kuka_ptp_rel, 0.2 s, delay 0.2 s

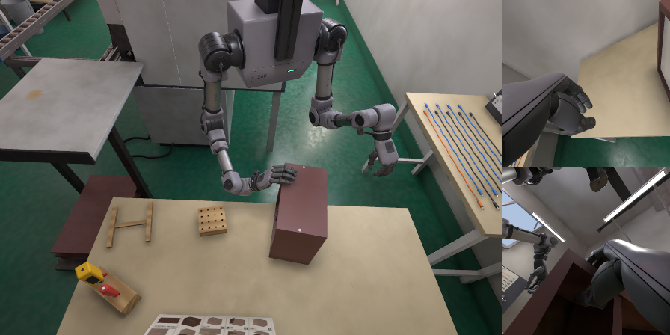R joints -12 5 93 140 -72 -117, 377 -38 1050, 51 86 1, 0 -1 100, 42, tips 15 18 125, 23 75 125, 5 75 125, -13 76 122, -34 76 109. L joints 7 3 126 3 -96 2, 463 279 1066, 0 -1 -100, -100 -1 0, 16, tips 15 -31 124, 22 -62 125, 5 -62 125, -12 -63 122, -32 -64 110. Torso joints 587. Base. Camera 850 -413 1855, -56 24 -79, 35 94 3

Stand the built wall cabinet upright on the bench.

R: PTP_REL {A1 0.04, A2 -0.13, A3 -0.05, A4 -0.13, A5 -0.01, A6 0.00}
R: GRIP(41.9)
L: PTP_REL {A1 0.00, A2 0.05, A3 0.01, A4 0.04, A5 0.00, A6 0.02}
L: GRIP(16.9)
